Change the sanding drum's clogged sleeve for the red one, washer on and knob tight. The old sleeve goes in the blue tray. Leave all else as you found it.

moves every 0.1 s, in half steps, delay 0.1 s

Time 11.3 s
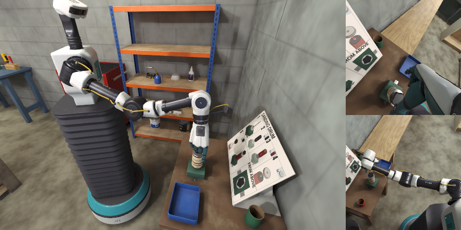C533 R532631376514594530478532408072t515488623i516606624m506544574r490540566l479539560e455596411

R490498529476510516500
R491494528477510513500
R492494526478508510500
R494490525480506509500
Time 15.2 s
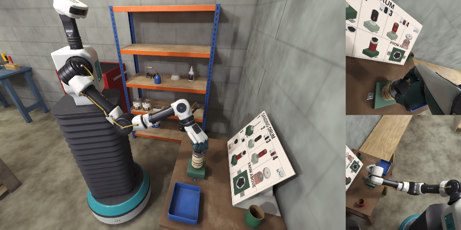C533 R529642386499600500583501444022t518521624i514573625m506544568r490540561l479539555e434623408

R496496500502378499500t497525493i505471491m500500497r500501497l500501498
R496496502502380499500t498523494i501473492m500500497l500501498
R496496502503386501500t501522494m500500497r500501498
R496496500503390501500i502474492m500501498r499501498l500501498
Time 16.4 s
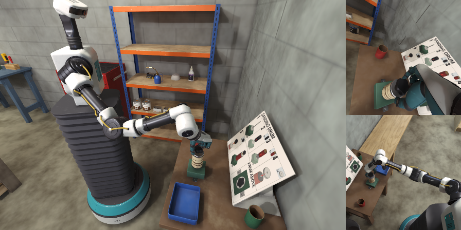C533 R528642385499600500588501548038t515511624i516584626m506543569r491539560l478540554e433613388

R500496504500606500500t500501500m500500505l501498503
R501496506498612501500i500497500r500501503l501499503
R500496504498618501500t500501500
R499498503497622499500m500500501r500500502l500500502
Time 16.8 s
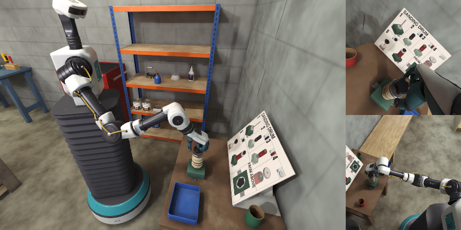C533 R528642385499600501597501476036t515512624i515582626m506543573r491540564l479539558e430622399

R499498503498624501500
R497498504498626501500
R499496503498622501500l500500501
R499496503496618502500
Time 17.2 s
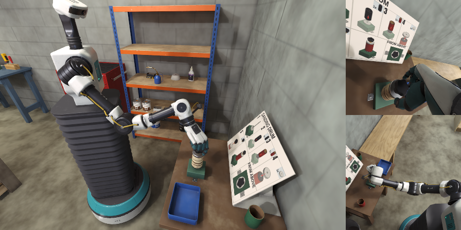C533 R528642385500600501557501418036t515512624i515582626m506543574r491540566l479539559e437622413

R497494504499608503500t500509500i500491500
R497494504499590503500t500507500i500494500
R496494502499576503500t500501500i500498500
R496496502498566501500t501502499i500496499
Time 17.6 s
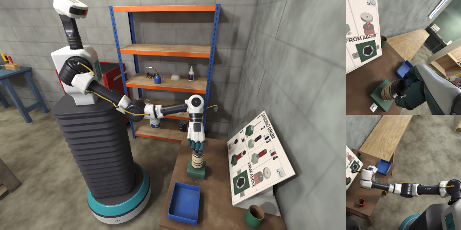C533 R529642385500600500486500401028t514517625i515576626m506543574r491540566l479539560e453605424

R496494502500540500500t502517497i502481496m500500498r499501498l500501498
R495494504500508500500t503533491i504466489m500500497r500500497l501500497
R496494502500472500500t503537488i505463486m500500497l501500497
R495494503500446500500t503535489i505466487m500500497r500500497l501501497
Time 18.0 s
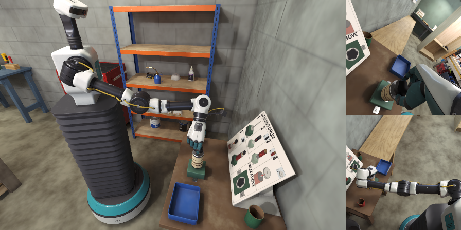C533 R529642385500600500476500403023t516520624i515572625m507543571r490540563l479539557e455601425

R495494503500432500500t502534490i505466488m500500497r500500497l501500497
R495494503500418500500t502530491i505470490m500500497l500500498
R496494502500400500500t499525493i504474492m500500497r500500497l500500498
R496496502500386500500t500520495i500478494m500500497l500500498
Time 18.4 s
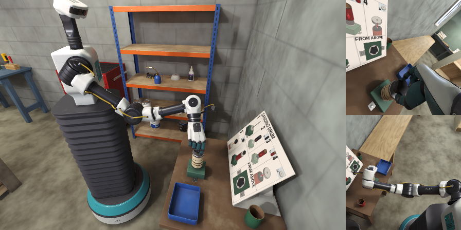C533 R528642385499600500529501404023t516520624i518573625m507543568r491540560l479539554e444616420

R496496502500378500500t499518496i500480495m500500497r500501497l500501498
R495496503500376500500t499515497i502482496m500500497
R495496503502376499500t498513497i502484496l500501499
R495496503502376499500t498512498i502484497m500501498r499501499l500501499
